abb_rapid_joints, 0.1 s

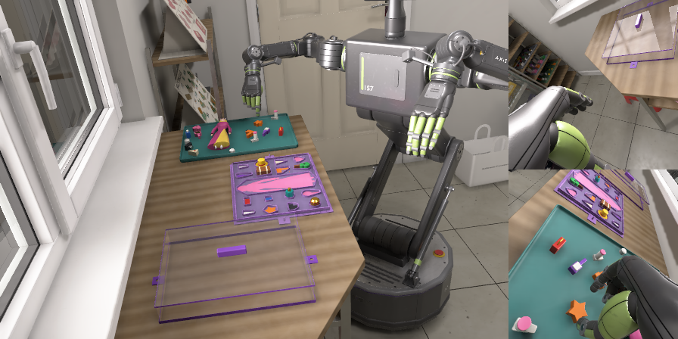R joints 102 137 -96 119 113 -74 -55, 178 -484 67, 0 0 -100, 82 57 1, 25, tips 15 19 124, 15 75 125, 6 43 74, -10 40 66, -22 39 59. L joints 102 67 -72 116 79 -89 47, 452 288 242, 0 0 -100, -100 0 0, 96, tips 15 12 123, 21 -106 124, 4 -106 125, -13 -107 122, -28 -104 102. Torso joints 303. Base. Camera 1428 668 762, -62 -61 -49, -65 75 -11
T_ROB_R: MoveAbsJ [102.3,136.7,-96.3,119.3,113.1,-73.5,-54.6], vmax, fine, tool0;
T_ROB_R: g_MoveTo 24.9;
T_ROB_R: Set_thumb [15.0,19.2,124.3];
T_ROB_R: Set_index [15.4,74.9,125.4];
T_ROB_R: Set_middle [6.5,43.3,74.4];
T_ROB_R: Set_ring [-9.7,39.8,66.0];
T_ROB_R: Set_little [-21.5,39.3,59.2];
T_ROB_L: MoveAbsJ [101.7,67.5,-71.8,116.3,79.2,-89.4,47.3], vmax, fine, tool0;
T_ROB_L: g_MoveTo 96.0;
T_ROB_L: Set_thumb [15.1,12.0,123.1];
T_ROB_L: Set_index [21.1,-105.7,124.2];
T_ROB_L: Set_middle [4.0,-106.2,125.3];
T_ROB_L: Set_ring [-12.5,-106.9,121.5];
T_ROB_L: Set_little [-28.1,-104.4,102.2];
Set_torso [302.6];
Set_base [0.0,0.0,0.0];

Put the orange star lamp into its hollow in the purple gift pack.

T_ROB_R: MoveAbsJ [102.2,136.7,-96.9,119.4,112.7,-73.2,-54.8], vmax, fine, tool0;
T_ROB_R: g_MoveTo 24.7;
T_ROB_R: Set_thumb [15.1,19.0,124.3];
T_ROB_R: Set_middle [6.5,43.3,74.5];
T_ROB_R: Set_ring [-9.8,39.9,66.2];
T_ROB_R: Set_little [-21.1,39.4,59.3];
Set_base [0.0,0.2,0.0];
